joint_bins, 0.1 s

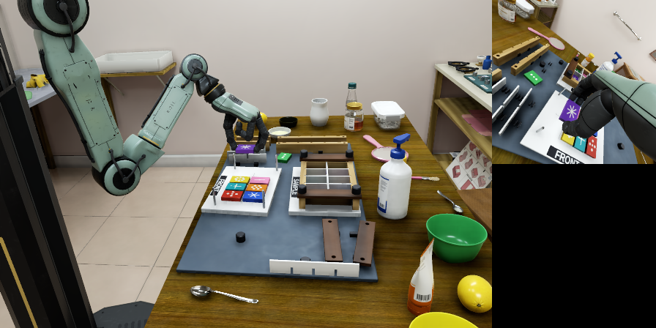R joints -28 2 134 -29 -107 35, 482 116 123, 1 0 -100, 92 -39 1, 50, tips 19 21 149, 31 90 150, 8 90 150, -13 51 67. Torso joints 573. Base. Camera 306 -961 577, 14 89 -43, 98 -19 -7

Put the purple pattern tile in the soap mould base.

127 123 126 129 134 132 77 128 128 128 128 128 128 128 128 128 128 128 128 128 128 128 128
